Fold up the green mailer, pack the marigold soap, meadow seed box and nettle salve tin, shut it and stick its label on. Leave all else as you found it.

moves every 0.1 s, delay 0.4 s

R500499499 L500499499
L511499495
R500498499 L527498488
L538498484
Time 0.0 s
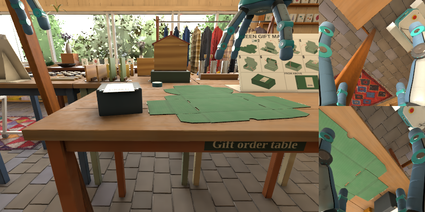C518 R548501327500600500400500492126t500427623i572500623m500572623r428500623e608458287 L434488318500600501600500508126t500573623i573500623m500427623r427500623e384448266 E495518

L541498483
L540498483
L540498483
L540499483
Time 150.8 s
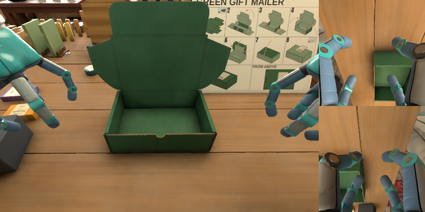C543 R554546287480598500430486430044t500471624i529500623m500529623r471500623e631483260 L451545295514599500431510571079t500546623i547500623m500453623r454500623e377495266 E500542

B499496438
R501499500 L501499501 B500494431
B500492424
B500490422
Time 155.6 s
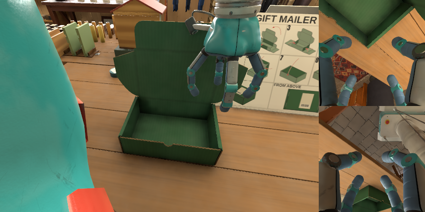C543 R583545215488598517403486517044t500471624i529500623m500529623r471500623e604486135 L531544304508599488519510598079t500546623i547500623m500453623r454500623e465495349 E555542

hold
hold
L479511505500495501500t500503500i502500500m500497500r497500500
L460524511501490501500t500511500i511500500m500489500r489500500
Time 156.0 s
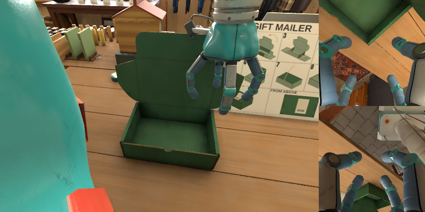C543 R583546215488598517403485517044t500471624i529500623m500529623r471500623e603487135 L531546304508599488519510598079t500546623i547500623m500453623r454500623e465493349 E555542

L451530514501488501500t500513500i513500500m500487500r487500500
L452529514501489501500
L454529513501489502500
L454528513501488502500
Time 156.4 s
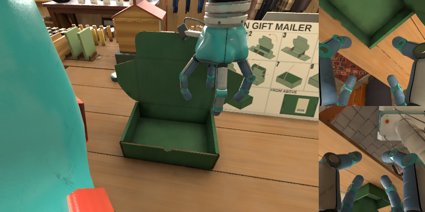C543 R583546215488598517403485517044t500471624i529500623m500529623r471500623e603487135 L526549306507599489514510599083t500548623i548500623m500452623r452500623e462494349 E555542

L451524513501488502500
L448517512501488501500
L446508510501488501500
L445502508501489502500
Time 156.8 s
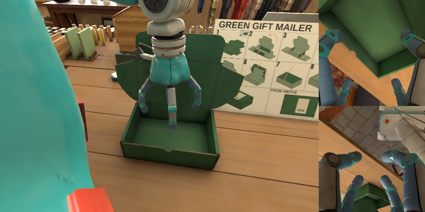C543 R583546215488598517403485517044t500471624i529500623m500529623r471500623e603487135 L506563312507599492496509600106t500560623i559500623m500441623r441500623e441493349 E555542

L444499508501489502500
L443498509501488502500
L443498509501488502500
L444499509501488502500
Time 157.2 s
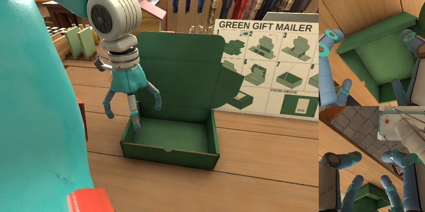C543 R583546215488598517403486517044t500471624i529500623m500529623r471500623e603487135 L483569318506600494479507597106t500560623i560500623m500440623r441500623e422485346 E555542

L446499514501488501500
L447500520501489501500
L449500524501489502500
L450501527501488502500
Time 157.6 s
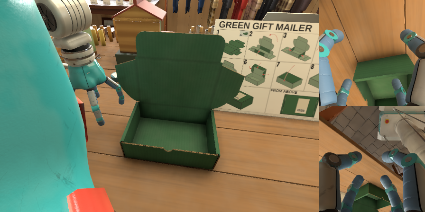C543 R583546215488598517403486517044t500471624i529500623m500529623r471500623e603487135 L459569322504600497462505592106t500560623i560500623m500440623r441500623e409466342 E555542

L451501529501488502500
L451503529501488502500
L454509527501489501500
L461515523501489501500
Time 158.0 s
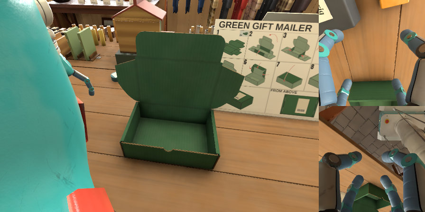C543 R583546215488598517403486517044t500471624i529500623m500529623r471500623e603487135 L436570331503600498447503584106t500560623i560500623m500440623r441500623e408450338 E555542

L477511514
L492504505500498501500
hold
hold
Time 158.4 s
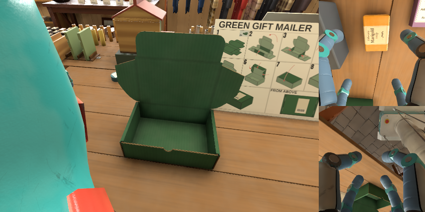C543 R583546215488598517403486517044t500471624i529500623m500529623r471500623e603487135 L416573343501600500433501574106t500560623i560500623m500440623r441500623e408447336 E555542

L500520497500502500500
L501541495500503500500
L501543496500502500500
L500531500
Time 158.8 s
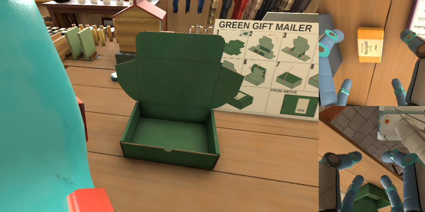C543 R583546215488598517403486517044t500471624i529500623m500529623r471500623e603487135 L412576346500600500430500571106t500560623i560500623m500440623r441500623e406450337 E555542

L501516500
L500504500
hold
hold
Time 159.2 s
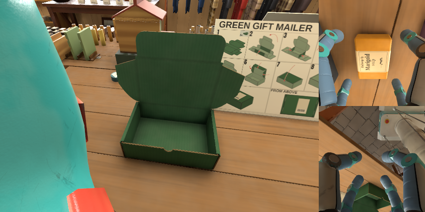C543 R583546215488598517403486517044t500471624i529500623m500529623r471500623e603487135 L413591344500600500432500573106t500560623i560500623m500440623r441500623e403463337 E555542

Lt500495500i496500500m500505500r503500500
Lt500494500i495500500m500506500r504500500
Li495500500m500506500r504500500
Li495500500m500506500r504500500
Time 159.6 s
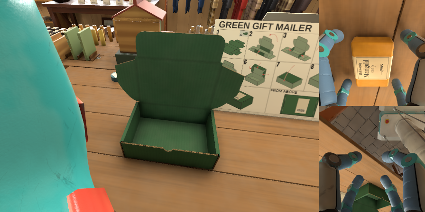C543 R583546215488598517403486517044t500471624i529500623m500529623r471500623e603487135 L413593345500600500432500573106t500560623i560500623m500440623r441500623e402468337 E555542

Li495500500m500506500r504500500
Lt500499500i495500500m500506500r504500500
Lt500497500i495500500m500506500r504500500
Lt500496500i495500500m500506500r505500500
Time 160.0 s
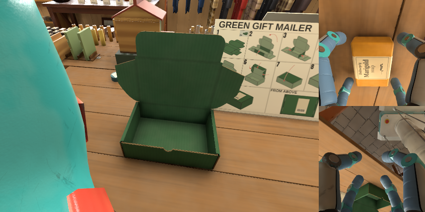C543 R583546215488598517403486517044t500471624i529500623m500529623r471500623e603487135 L413593345500600500432500573095t500554623i555500623m500446623r444500623e402468337 E555542

Lt500496500i495500500m500505500r505500500
Lt500496500i495500500m500505500r505500500
Lt500497500i495500500m500501500r505500500
Lt500497500i495500500r499500500
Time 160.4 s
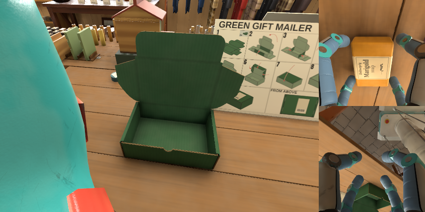C543 R583546215488598517403486517044t500471624i529500623m500529623r471500623e603487135 L413593345500600500432500573086t500552623i549500623m500453623r449500623e402468337 E555542

Lt500496500i500500501r499500500
Lt500497500i495500500m500506500r506500500
Lt500491499i484500498m500517498r518500498
Lt500483497i474500493m500526494r526500495
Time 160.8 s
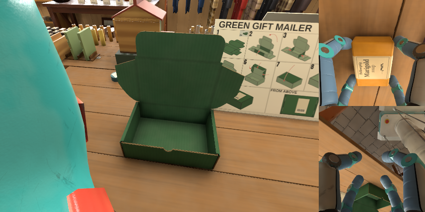C543 R583546215488598517403486517044t500471624i529500623m500529623r471500623e603487135 L413593345500600500432500573079t500548623i545500623m500456623r452500623e402468337 E555542

L500495500t500481497i473500493m500527493r527500494
L500475500t500482497i475500493
L500453499
L504446497500501500500
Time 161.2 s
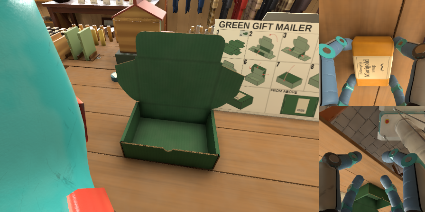C543 R583546215488598517403486517044t500471624i529500623m500529623r471500623e603487135 L413593345500600500432500573075t500547623i542500623m500458623r454500623e402468337 E555542

L511452493500502500500
L524470485500502500500
L538486478500502500500
L546495474500502500500
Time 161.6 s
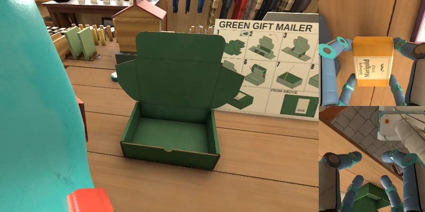C543 R583546215488598517403486517044t500471624i529500623m500529623r471500623e603487135 L413580345500600500432500573073t500546623i541500623m500458623r455500623e404458337 E555542

L549498472500503499500
L550499472499503499500
L551499473499502500500
L553499478500502500500
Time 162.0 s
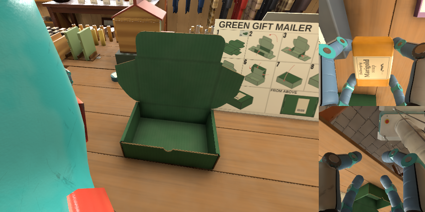C543 R583546215488598517403486517044t500471624i529500623m500529623r471500623e603487135 L425569337499600500434499575073t500546623i541500623m500458623r455500623e409444336 E555542

L554499485500502500500
L555499490500503500500
L557499493e520549513
L557499495500502500500
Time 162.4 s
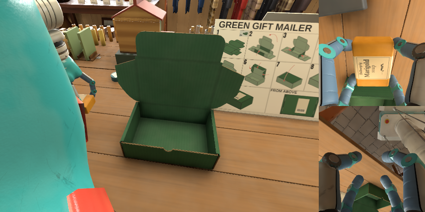C543 R583546215488598517403486517044t500471624i529500623m500529623r471500623e603487135 L447569325500600500437500578073t500546623i541500623m500458623r455500623e408454339 E555542

L557500495500502500500
R500499499 L557502497500503499500
L554503500
L535502501500501500500
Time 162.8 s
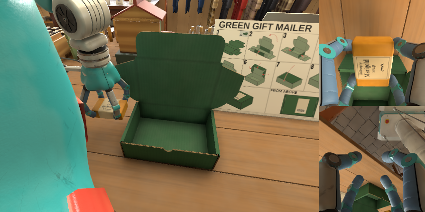C543 R583546215489598517403486517044t500471624i529500623m500529623r471500623e603487135 L472569321500600500439500579073t500546623i541500623m500458623r455500623e412475343 E555542

L513500500
hold
L498498499
L499500499
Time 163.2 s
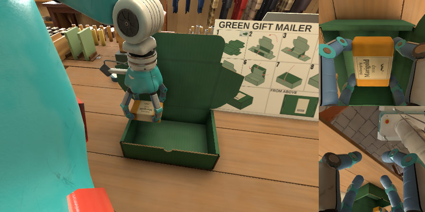C543 R583546215488598517403486517044t500471624i529500623m500529623r471500623e603487135 L495571320500600500442501581073t500546623i541500623m500458623r455500623e429493347 E555542

L501517500
L501536500
L500542499
L499538499
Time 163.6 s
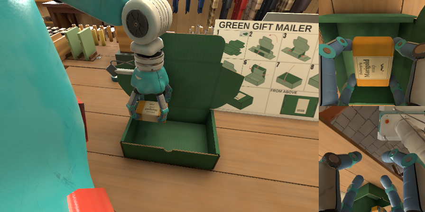C543 R583546215488598517403486517044t500471624i529500623m500529623r471500623e603487135 L496571320500600500442500581073t500546623i541500623m500458623r455500623e432496347 E555542

L500527499
L500516500
L499507500
hold
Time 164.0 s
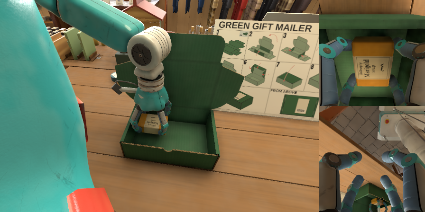C543 R583546215488598517403486517044t500471624i529500623m500529623r471500623e603487135 L497586320500600500442500581073t500546623i541500623m500458623r455500623e433503344 E555542

L499499499
hold
Lt500486498i480500495m501521495r521500496
Lt500495500i492500499m500508499r508500500
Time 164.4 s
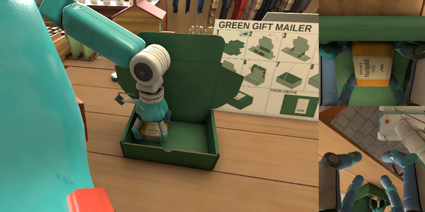C543 R583546215488598517403486517044t500471624i529500623m500529623r471500623e603487135 L497592320500600500442500581073t500546623i541500623m500458623r455500623e434508342 E555542

Lt500501500i501500500m500499500r499500500
Lt500502500i502500500m500498500r498500500
Lt500503500i503500500m500497500r498500500
Lt500503500i504500500m500496500r497500500
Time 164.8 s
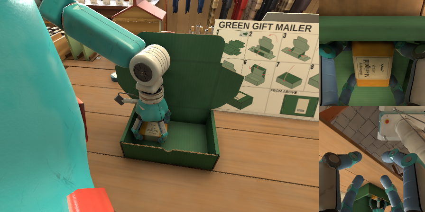C543 R583546215488598517403486517044t500471624i529500623m500529623r471500623e603487135 L497592320500600500442500581074t500546623i542500623m500458623r454500623e434508342 E555542

Lt500511500i514500500m500486500r489500500
Lt500512500i514500500m500486500r486500500
L500499500t500507500m500490500r492500500
Lt500501500i504500500r498500500
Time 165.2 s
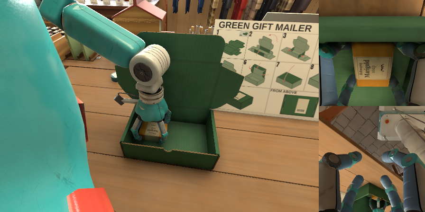C543 R583546215488598517403486517044t500471624i529500623m500529623r471500623e603487135 L497592320500600500442500581080t500549623i545500623m500455623r451500623e434508342 E555542

hold
Lr501500500
L500498500
L500489500
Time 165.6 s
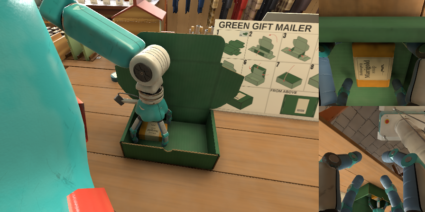C543 R583546215488598517403486517044t500471624i529500623m500529623r471500623e603487135 L497593320500600500442500581104t500560623i558500623m500442623r440500623e434508342 E555542

L500479500
L499470500
L499465499
L499460500
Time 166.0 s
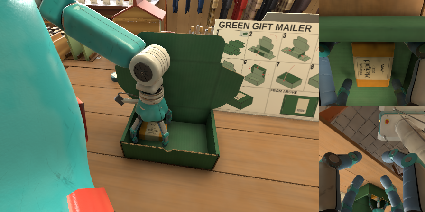C543 R583546215488598517403486517044t500471624i529500623m500529623r471500623e603487135 L497592320500600500442500581104t500559623i559500623m500441623r441500623e434508342 E555542

L497459500
L479472501
L457489502500499500500
L444498502500498500500
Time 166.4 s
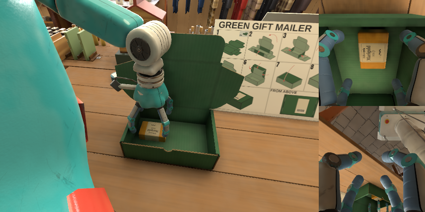C543 R583546215488598517403486517044t500471624i529500623m500529623r471500623e603487135 L497579320500600500442500581104t500559623i559500623m500441623r441500623e433502344 E555542

L443498502
L444498503500499500500
L445498504500498500500
L445498505
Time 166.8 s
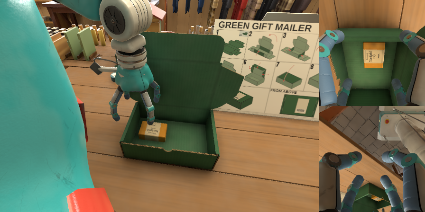C543 R583546215488598517403485517044t500471624i529500623m500529623r471500623e603487135 L485570321500600500441500581104t500559623i559500623m500441623r441500623e424490346 E555542

L446499509500499500500
L451499518500498500500
L455500528
L459500535500499500500
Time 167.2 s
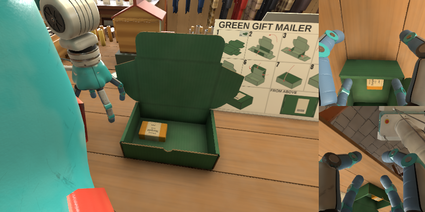C543 R583546215488598517403485517044t500471624i529500623m500529623r471500623e603487135 L460569323500600500439500580104t500559623i559500623m500441623r441500623e410470342 E555542

L460500537499498500500
L461500536
L464500535500499500500
L467500533
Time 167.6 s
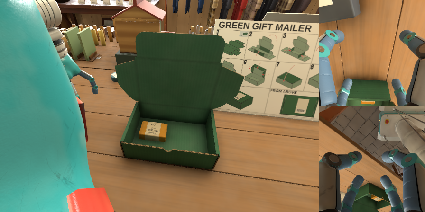C543 R583546215488598517403486517044t500471624i529500623m500529623r471500623e603487135 L440570332500600500438500579104t500559623i559500623m500441623r441500623e408452338 E555542

L470500530501499500500
L471500528
L470500529500499500500
L468500530
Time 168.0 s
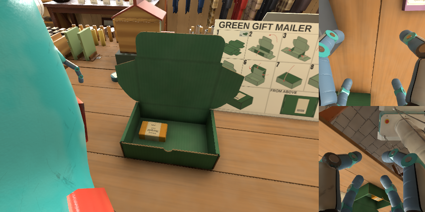C543 R583546215488598517403486517044t500471624i529500623m500529623r471500623e603487135 L424570348500600500436501577104t500559623i559500623m500441623r441500623e408446337 E555542

L468503531500499500500
L469511531
L474514526
L485509513
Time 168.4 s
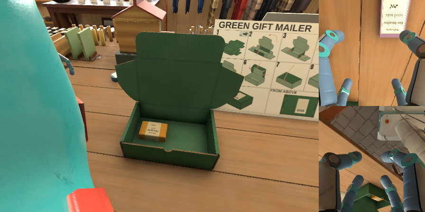C543 R583546215488598517403486517044t500471624i529500623m500529623r471500623e603487135 L411571361500600500435500576104t500559623i559500623m500441623r441500623e408448337 E555542

hold
hold
L500498500500499500500
hold
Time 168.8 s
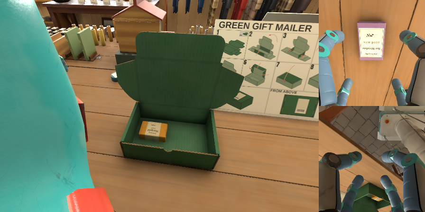C543 R583546215488598517403486517044t500471624i529500623m500529623r471500623e603487135 L399576373500600500434500575104t500559623i559500623m500441623r441500623e405457338 E555542

hold
L500521497500501500500t500503500i503500500m500497500r498500500
L500541495500502500500
Re500500501 L500543496r498500500e493542497
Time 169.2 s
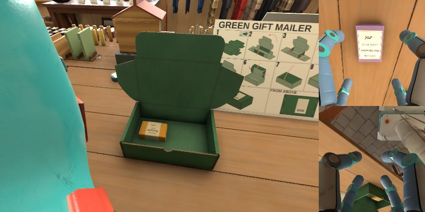C543 R583546215488598517403486517044t500471624i529500623m500529623r471500623e603487135 L398576373500600500434500575104t500559623i559500623m500441623r441500623e405459338 E555542

L499531499
L499516498
L501504500501500500500
hold
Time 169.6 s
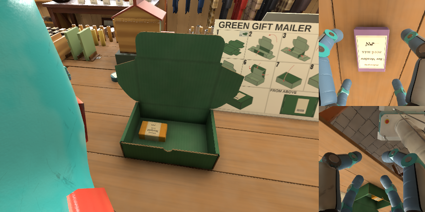C543 R583546215488598517403486517044t500471624i529500623m500529623r471500623e603487135 L399587372500600499435501576109t500561623i561500623m500439623r439500623e404467338 E555542

L499499500
Lt500494500i497500500m500504500r503500500
Lt500493500i496500500m500505500r504500500
Lt500495500i496500500r504500500
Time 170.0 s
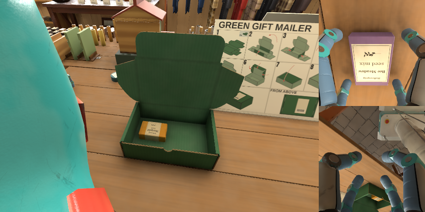C543 R583546215488598517403486517044t500471624i529500623m500529623r471500623e603487135 L399594372500600500435500576109t500562623i561500623m500439623r439500623e403476337 E555542

Li496500500m500505500r504500500
Li496500500m500505500r504500500
Lt500499500i496500500m500505500r504500500
Lt500498500i496500500m500505500r505500500
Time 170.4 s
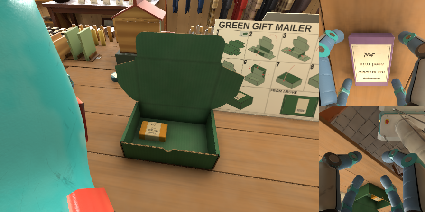C543 R583546215488598517403486517044t500471624i529500623m500529623r471500623e603487135 L398594372500600500435500576099t500556623i558500623m500443623r442500623e403476337 E555542

Lt500497500i496500500m500505500r505500500
Lt500497500i495500500m500505500r505500500
Lt500497500i495500500m500505500r505500500
Lt500497500i495500500m500505500r505500500
Lt500496500i495500500m500499500r499500500
Lt500496500i495500500m500499500r499500500
Lt500498500m500505500r505500500
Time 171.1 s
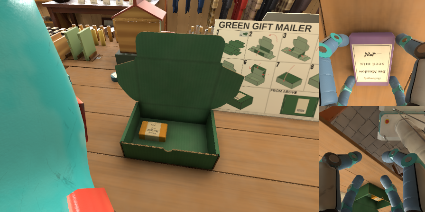C543 R583546215488598517403486517044t500471624i529500623m500529623r471500623e603487135 L398594372500600500435500576087t500552623i550500623m500451623r450500623e403476337 E555542

Lt500491499i486500498m500518498r518500498
Lt500484498i476500495m500527495r527500495
L500495499t500482498i473500495m500528494r528500495
L500474499
L500452499
L504445496
L510453490500501500500
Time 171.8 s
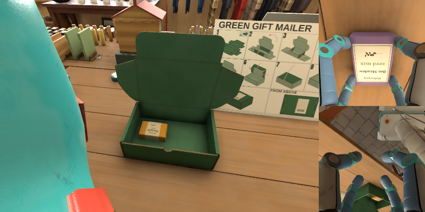C543 R583546215488598517403486517044t500471624i529500623m500529623r471500623e603487135 L398594372500600500435500576080t500548623i545500623m500455623r453500623e403476337 E555542

L522471479
L532487469499501500500
L533495468
L529498473
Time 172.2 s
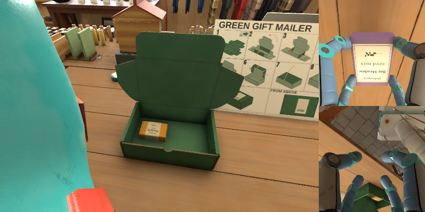C543 R583546215488598517403486517044t500471624i529500623m500529623r471500623e603487135 L399577371500600501435499576078t500547623i545500623m500455623r453500623e404459337 E555542

L526499475500501500500
L525500475
L525500475
L525499476
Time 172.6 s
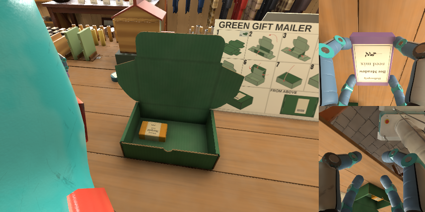C543 R583546215488598517403486517044t500471624i529500623m500529623r471500623e603487135 L411570360500600500436500577078t500547623i545500623m500455623r453500623e408447337 E555542

L527499473500500500500
L534499467500501499500
L541499462
L543499461500501500500
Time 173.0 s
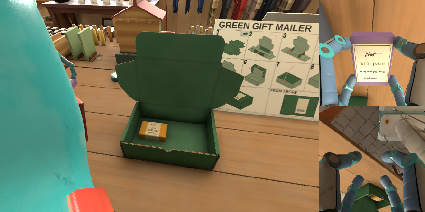C543 R583546215488598517403486517044t500471624i529500623m500529623r471500623e603487135 L422570349500600500437500578078t500547623i545500623m500455623r453500623e410445337 E555542

L545499465i475499495m499526494r527499495
L548499472500501500500i475499495m499526494r527499495
L551499479i475499495m499526494r527499495
L555499485500502500500i475499495m499526494r527499495
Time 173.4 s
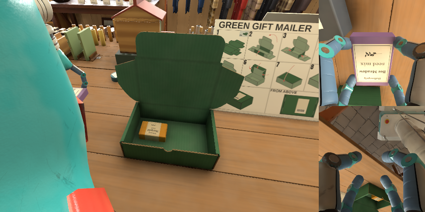C543 R583546215488598517403486517044t500471624i529500623m500529623r471500623e603487135 L436570335500600500438500578078t500547623i545500623m500455623r453500623e408449337 E555542

L557499490i475499495m498526494r527499495
L557499491500501500500i475499495m498526494r527499495
L557500491500501500500i475499495m498526494r527499495
L558500492i475499495m498526494r527499495
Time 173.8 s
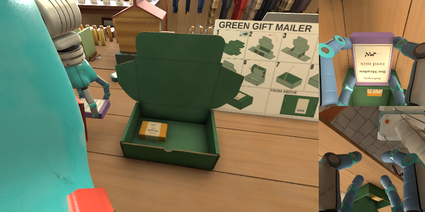C543 R583546215488598517403486517044t500471624i529500623m500529623r471500623e603487135 L457570323500600500439500579078t500547623i545500623m500455623r453500623e405468339 E555542

L558499492500501500500i475499495m498526494r527499495
L558499493i475499495m498526494r527499495
L557500495501501500500i475499495m498526494r527499495
L557502499i475499495m498526494r527499495e556517499
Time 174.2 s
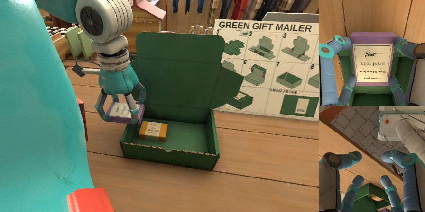C543 R583546215488598517403486517044t500471624i529500623m500529623r471500623e603487135 L482570318500600500440500580078t500547623i545500623m500455623r453500623e417495341 E555542

L548503501500501499500i475499495m498526494r527499495
L526501501i475499495m498526494r527499495
Li475499495m498526494r527499495
Li475499495m498526494r527499495
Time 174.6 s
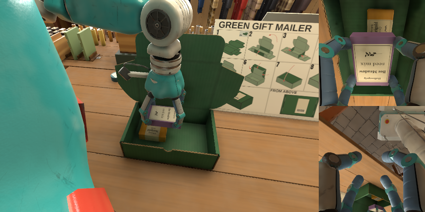C543 R583546215488598517403486517044t500471624i529500623m500529623r471500623e603487135 L508570315500600500441500581078t500547623i545500623m500455623r453500623e440510341 E555542

Li475499495m498526494r527499495
Li475499495m498526494r527499495
L500500499i475499495m498526494r527499495
L499512492i475499495m498526494r527499495
